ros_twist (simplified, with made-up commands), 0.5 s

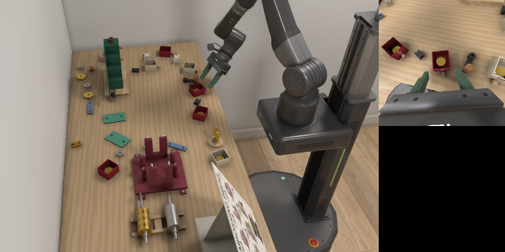R 339 -327 51, 56 15 -82, 26 -97 0, 66. Base. Camera 703 1091 1097, -15 -73 -67, -98 18 2

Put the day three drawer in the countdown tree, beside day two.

twist: {linear: {x: 0.035, y: 0.009, z: -0.052}, angular: {x: -0.01, y: 0.02, z: 0.03}}
gripper: {position: 0.066}
cmd_vel: {linear: {x: 0.000, y: 0.000}, angular: {z: 0.000}}
